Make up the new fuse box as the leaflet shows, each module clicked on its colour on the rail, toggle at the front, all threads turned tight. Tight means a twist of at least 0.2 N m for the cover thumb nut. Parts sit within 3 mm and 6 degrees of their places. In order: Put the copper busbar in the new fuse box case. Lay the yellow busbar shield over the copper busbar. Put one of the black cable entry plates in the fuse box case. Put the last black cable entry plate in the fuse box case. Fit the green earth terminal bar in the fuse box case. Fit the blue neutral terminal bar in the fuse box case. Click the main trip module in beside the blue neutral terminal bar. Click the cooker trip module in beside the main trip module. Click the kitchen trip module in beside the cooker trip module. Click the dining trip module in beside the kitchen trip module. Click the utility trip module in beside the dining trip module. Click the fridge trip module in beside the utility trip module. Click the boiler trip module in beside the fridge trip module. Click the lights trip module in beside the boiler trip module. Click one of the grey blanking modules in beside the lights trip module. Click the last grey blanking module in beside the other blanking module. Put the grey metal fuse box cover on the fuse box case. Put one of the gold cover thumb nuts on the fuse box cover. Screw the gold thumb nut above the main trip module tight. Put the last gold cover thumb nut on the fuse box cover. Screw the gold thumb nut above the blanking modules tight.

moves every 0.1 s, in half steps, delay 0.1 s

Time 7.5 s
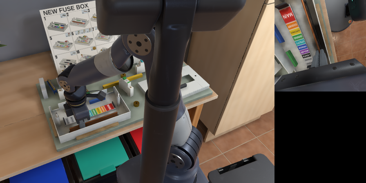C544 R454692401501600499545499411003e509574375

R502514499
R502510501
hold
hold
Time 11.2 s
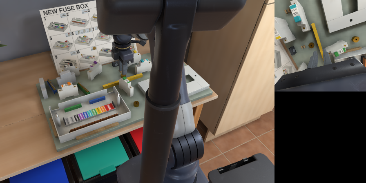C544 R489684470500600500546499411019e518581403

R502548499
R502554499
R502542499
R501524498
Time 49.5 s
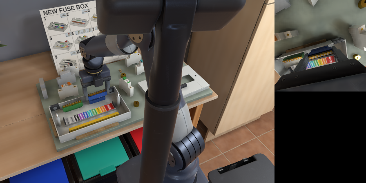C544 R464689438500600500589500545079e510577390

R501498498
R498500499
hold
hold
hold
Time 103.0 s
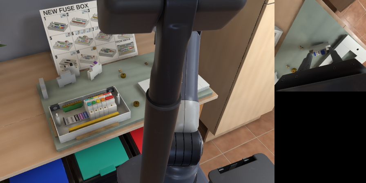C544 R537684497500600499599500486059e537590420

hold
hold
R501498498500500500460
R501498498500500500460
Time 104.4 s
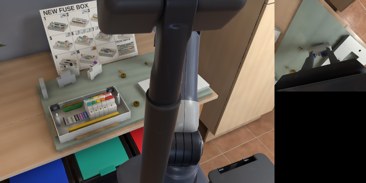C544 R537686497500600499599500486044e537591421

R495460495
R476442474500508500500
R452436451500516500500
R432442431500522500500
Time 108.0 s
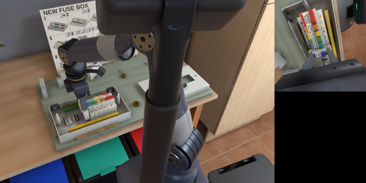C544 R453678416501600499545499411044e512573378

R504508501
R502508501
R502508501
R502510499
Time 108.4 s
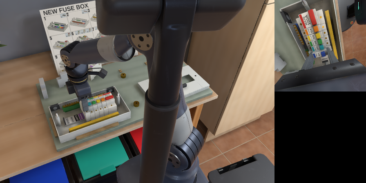C544 R455681417501600499545499411044e512574378

R502510499
R504514499
R504518501
R504522501
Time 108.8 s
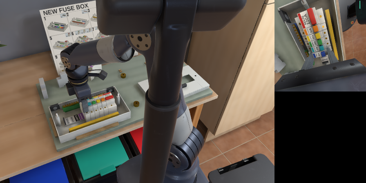C544 R454683417501600499544499410044e511574379

R504526501
R504520501
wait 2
R502510501
R502502501
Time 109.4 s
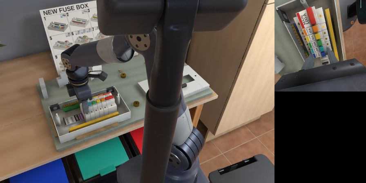C544 R455684417501600499544499410044e510574379

R502500501
R502500501500500500510
R502500501500500500509
hold
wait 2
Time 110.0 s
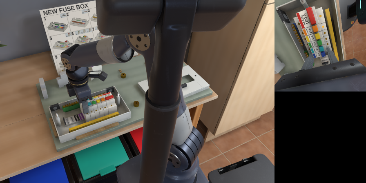C544 R454684417501600499544499410044e510574379

hold
R502496501
R502480501
R502460501
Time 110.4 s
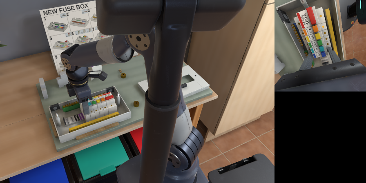C544 R454684417501600499544499410053e510574379

R502428499
R503404505500494500500
R504414537500464500500
R504436574500430500506
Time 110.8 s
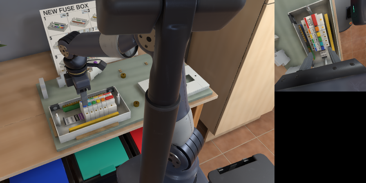C544 R454669417501600499546499411053e517572375

R505462597500412500500
R505480605500402500500
R505494605500398500500
R505500605500398500500
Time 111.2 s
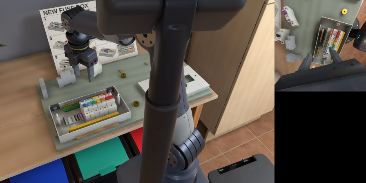C544 R455659436500600499589500454059e514574382

R507504606502398501500
R507508606502398501500
R508514604502400501500
R506524604502400499500
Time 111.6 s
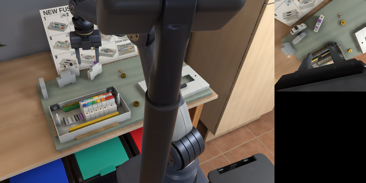C544 R456660459500600499596501528059e508581396

R506544589502414499500
R505560570500432500500
R504560538500460500500
R503550511502486501500
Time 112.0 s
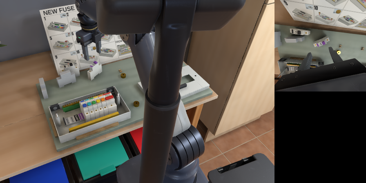C544 R457668478500600499564501577059e503591411

R503528497
hold
hold
R501498498
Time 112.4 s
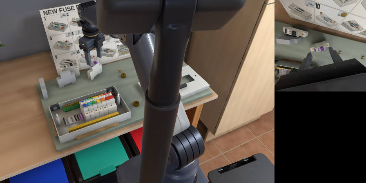C544 R457677481500600499555500584059e502593413

hold
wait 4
R501522496
R501544496
R501544498
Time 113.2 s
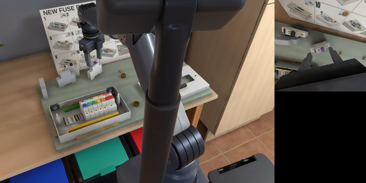C544 R457680480500600499555500584059e502594413

R502528499
R502514499
hold
hold
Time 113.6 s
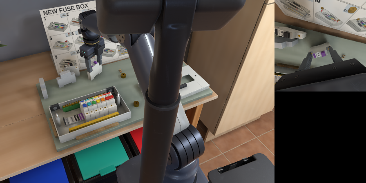C544 R457686480500600500555500584059e501596415

R502498499500500500460
R502498499500500500460
R501498498500500500460
R501498498500500500460
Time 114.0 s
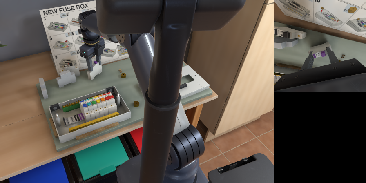C544 R457686480500600499555500584045e501596415

R502498499500500500490
R502498499499500502490
R502498499499500502490
hold
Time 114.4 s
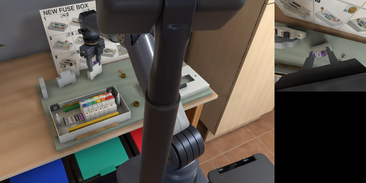C544 R457686480500600499555501584044e501596415

hold
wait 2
R502478499
R502454494500504500500
R499430473500522500500
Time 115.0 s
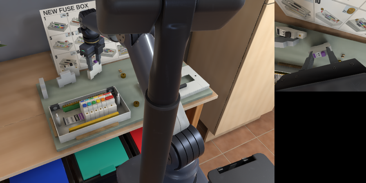C544 R457683480500600499555501583044e501595415

R495416446500544500500
R493422417500572500500
R490438395500594500500
R489450385500604500500
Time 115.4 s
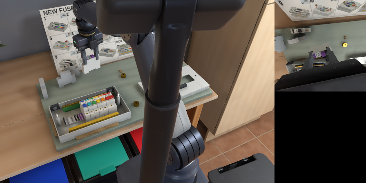C544 R455667467500600500584500554044e504586405

R489456385498606499500
R491462385498604499500
R491466385500604500500
R489470385499606502500
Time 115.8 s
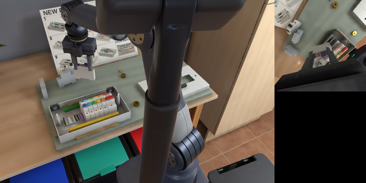C544 R452658442501600500597499477044e510577388

R488478388499604502500
R490502395498596499500
R492532412498580499500
R495574451500546500500
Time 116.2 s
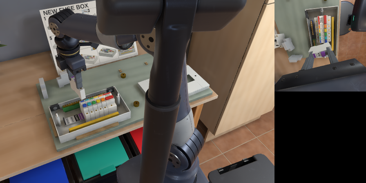C544 R450657418501600499556499417044e517572375

R501600484499516502500
R502592499
R504562501
R502530501500500500500
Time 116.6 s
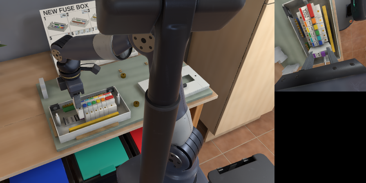C544 R449675414500600499545499411044e512573376

R502508501
hold
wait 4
R501498502
hold
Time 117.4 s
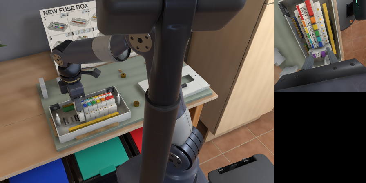C544 R449678414500600499545499411044e511574377

R504498501
hold
hold
R506506502
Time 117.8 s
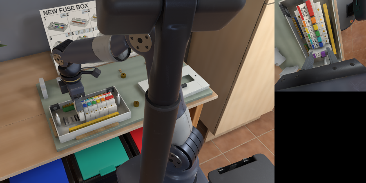C544 R449678415500600499545499411044e511574377

R510512503
R508512502
R504508501
R502506499
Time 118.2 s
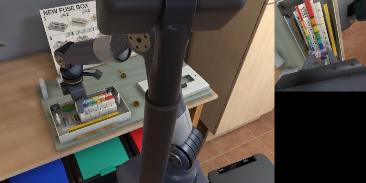C544 R450680415500600499545499410044e510574378

R502506499
R502508499
R502512501
R502514501
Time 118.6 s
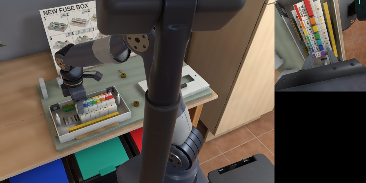C544 R450682415500600499545499410044e509575378

R502516501
R502520501
R502524501
hold
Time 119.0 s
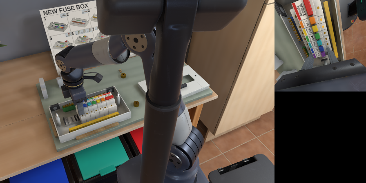C544 R450684415500600499544499410044e508575379

hold
R502510501
R502502501
R502500501
R502500501500500500510
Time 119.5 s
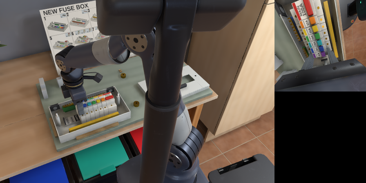C544 R450684415500600499544499410044e508575379

R502500501500500500509
hold
hold
R502496499
R502480499
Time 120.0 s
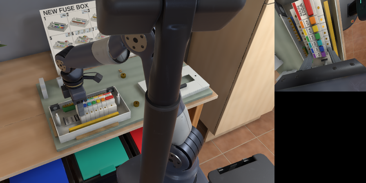C544 R450684415500600499544499410053e508575379

R502460501
R501430504500496500500
R498412514500488500500
R485424552500462500500
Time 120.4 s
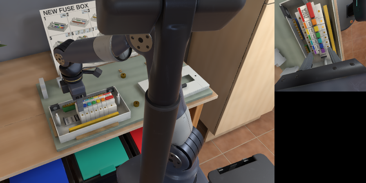C544 R450678415501600499545499411053e512573377

R470452591500436500506
R461476614500422500500
R461490616500418500500
R463498616500416500500
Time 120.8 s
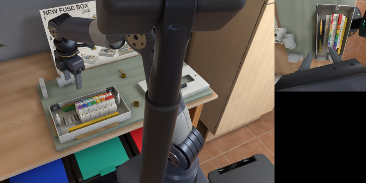C544 R444663432500600499578499437059e508576384

R462504618500414500500
R463512616502416501500
R463520614502418501500
R466532605502422501500
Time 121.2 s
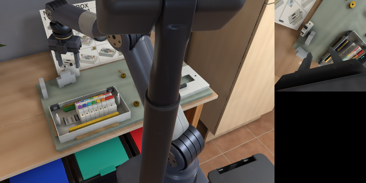C544 R436664457500600499600499495059e496589401

R470544589501434502500
R483548553501460502500
R496544520502484501500
R500522500
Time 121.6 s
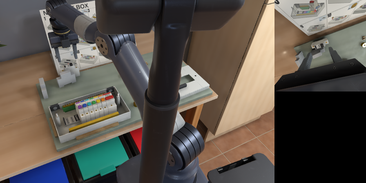C544 R429672476500600499592500539059e487606415

R501508498
hold
hold
hold
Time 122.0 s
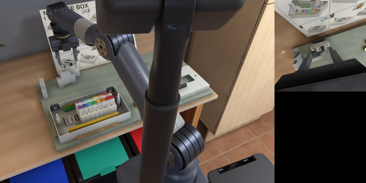C544 R429677477500600500591500542059e486606415

hold
hold
R503496497
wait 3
R504526501
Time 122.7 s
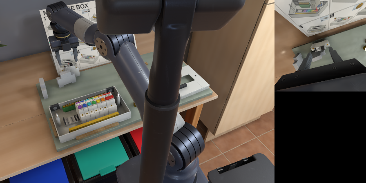C544 R429676476500600500591500542059e486606415

R504548501
R502548501
R502528499
R502512499
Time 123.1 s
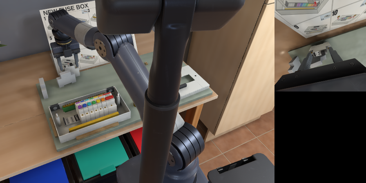C544 R429684477500600499591500542059e486608416

R502502499
hold
R502498499502500501460
R502498499502500501460
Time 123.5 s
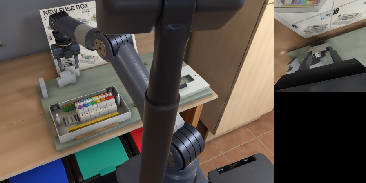C544 R429686477500600500591500542059e486608416

R502498499499500502460
R502498501499500502460
R502498501500500500490
R502500499500500500490
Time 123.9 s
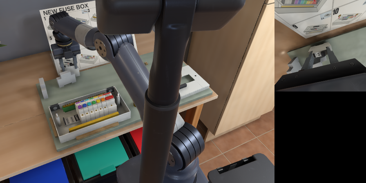C544 R429686477499600500591501542044e486608416

R502498499500500500490
hold
hold
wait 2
R502478499
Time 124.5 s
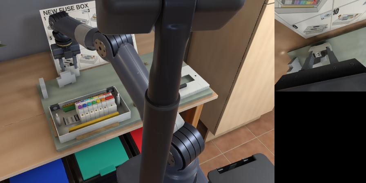C544 R429686477500600500591500542044e486608416

R502454499
R503420497
R505396489500506500500
R514392458500526500500
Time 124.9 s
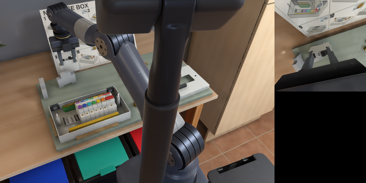C544 R429674476500600500591500541044e487606415

R522410425500550500500
R527438398500568500500
R532462382498580499500
R536482375498586499500
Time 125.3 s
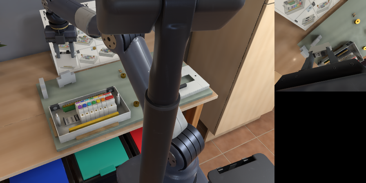C544 R433658459500600500600500502044e493591403

R536492373498588499500
R536498373498586499500
R534504373500588500500
R534510374500588500500
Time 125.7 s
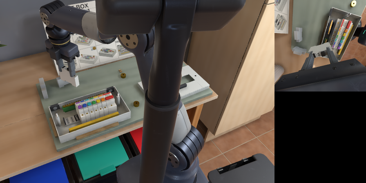C544 R440656435501600499585499447044e505578385

R533520387498578501500
R520560431498548501500
R507596477
R502592501
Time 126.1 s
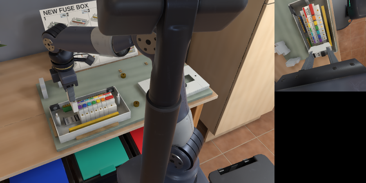C544 R446666412500600499545499411044e514572374

R501562502500500500500
R502528501
hold
hold
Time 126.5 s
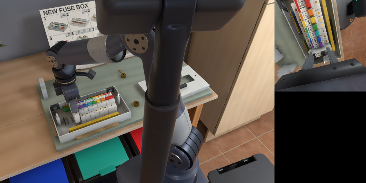C544 R445678412501600499545499411044e508575377

hold
R502498501
hold
R502500501
R501500502
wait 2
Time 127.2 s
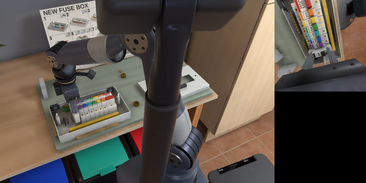C544 R445678412500600499545499411044e508575377

hold
R506506502
R508512502
R506512502
R502506501
